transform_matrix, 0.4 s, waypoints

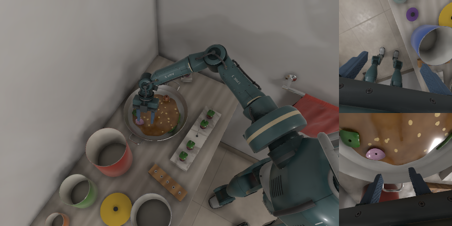R 369 -570 81, 24 33 -91, -80 59 0, 54. L 481 -11 302, 0 0 -100, 0 -100 0, 110. Base. Camera 474 -89 1083, -20 -41 -89, -91 42 1
right matrix: -0.543 -0.804 0.243 0.369 -0.732 0.595 0.332 -0.570 -0.411 0.002 -0.912 0.081; gripper: 0.054
left matrix: 1.000 0.001 -0.001 0.481 0.001 -1.000 0.000 -0.011 -0.001 0.000 -1.000 0.302; gripper: 0.110
base: 0.000 0.000 0.000

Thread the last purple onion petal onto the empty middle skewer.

right matrix: -0.704 -0.637 0.315 0.393 -0.582 0.771 0.259 -0.604 -0.407 -0.001 -0.913 0.073
left matrix: 1.000 0.001 -0.001 0.480 0.001 -1.000 0.000 -0.011 -0.001 0.000 -1.000 0.302
